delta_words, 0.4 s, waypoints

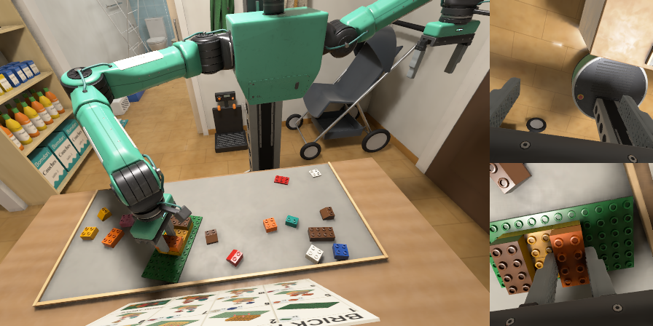R -233 510 310, 1 100 -2, -18 -1 -98, 30. L 516 247 657, 0 100 0, -99 0 -17, 110. Base. Camera 567, -4 65 76, 100 7 0

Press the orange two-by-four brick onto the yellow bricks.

R right 1 down 13 near 1 tipaway 0 close 12 L down 1 near 2 tipaway 0 B500500500
